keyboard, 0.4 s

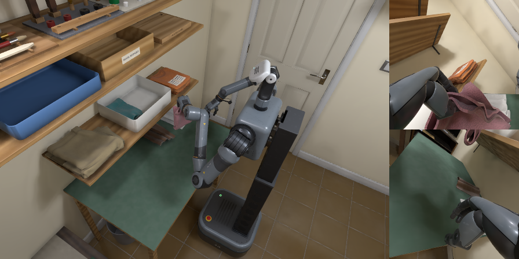R 213 1270 1431, -1 100 1, -90 0 -44, 36, tips 17 20 124, 26 73 124, 6 73 124, -15 73 121. L -5 960 1153, -18 84 51, 27 54 -80, 6, tips 12 -26 123, 24 -48 124, 6 -50 126, -13 -48 121. Base. Camera 1365, 5 71 70, 100 -7 0

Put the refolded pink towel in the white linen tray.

L> a16 r56 s6 i8 q10 j3 x6
